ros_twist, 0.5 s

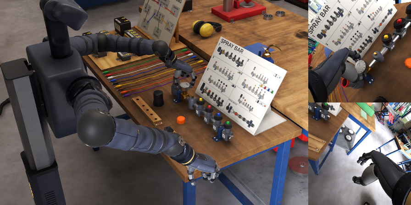R 337 -466 982, 1 1 -100, 98 -18 1, 48, tips 15 15 125, 24 78 125, 6 78 126, -10 40 66, -21 39 59. L 612 128 960, 0 1 -100, -95 31 1, 43, tips 16 -19 124, 24 -77 126, 6 -77 125, -10 -40 62, -21 -39 56. Base. Camera -232 -1348 1985, 35 76 -55, 89 -45 -5

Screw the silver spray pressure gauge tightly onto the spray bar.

right_twist: {linear: {x: 0.000, y: 0.000, z: 0.000}, angular: {x: 0.00, y: 0.00, z: 0.00}}
right_gripper: {position: 0.048}
right_thumb: {thumb_x: 0.000, thumb_y: 0.000, thumb_z: 0.000}
right_index: {index_x: 0.000, index_y: 0.000, index_z: 0.000}
right_middle: {middle_x: 0.000, middle_y: 0.000, middle_z: 0.000}
right_ring: {ring_x: 0.000, ring_y: 0.000, ring_z: 0.000}
right_little: {little_x: 0.000, little_y: 0.000, little_z: 0.000}
left_twist: {linear: {x: 0.001, y: -0.001, z: 0.000}, angular: {x: -0.02, y: 0.00, z: -1.58}}
left_gripper: {position: 0.028}
left_thumb: {thumb_x: -0.001, thumb_y: -0.001, thumb_z: -0.002}
left_index: {index_x: 0.000, index_y: -0.002, index_z: -0.002}
left_middle: {middle_x: 0.000, middle_y: 0.000, middle_z: 0.000}
left_ring: {ring_x: 0.000, ring_y: -0.002, ring_z: -0.007}
left_little: {little_x: -0.001, little_y: -0.002, little_z: -0.006}
cmd_vel: {linear: {x: 0.000, y: 0.000}, angular: {z: 0.000}}
